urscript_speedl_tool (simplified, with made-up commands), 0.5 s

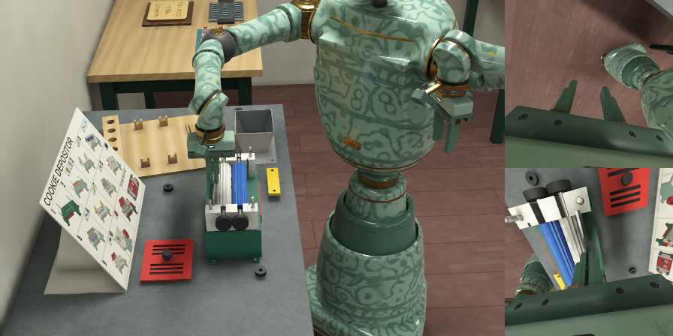R -118 953 1382, 0 100 2, -100 0 -3, 2. L 397 798 1280, 1 100 0, -26 0 96, 42. Base. Camera 1125, -1 56 83, 100 2 0

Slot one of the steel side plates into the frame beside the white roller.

right: speedl(in_tool([0.001, -0.001, 0.046, 0.00, 0.00, 0.00]), a=5)
right: rq_move(255)
left: speedl(in_tool([0.000, 0.000, 0.000, 0.00, 0.00, 0.00]), a=5)
left: rq_move(157)
set_base([0.000, 0.000, 0.000])
